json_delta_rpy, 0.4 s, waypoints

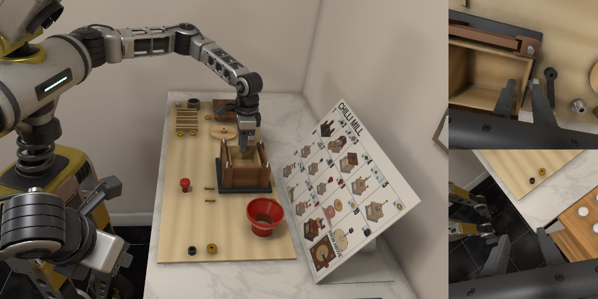R 398 -282 220, 5 50 -86, 100 -9 0, 42. L 497 294 84, 0 -1 -100, -34 94 -1, 25. Camera 647 -587 706, -19 79 -58, 96 27 6

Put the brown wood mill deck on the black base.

{"right": {"position": {"x": -0.1, "y": 0.2, "z": 0.0}}, "left": {"position": {"x": -3.4, "y": 10.3, "z": 55.6}, "rotation": {"roll": 0.0, "pitch": -0.1, "yaw": 6.1}}}
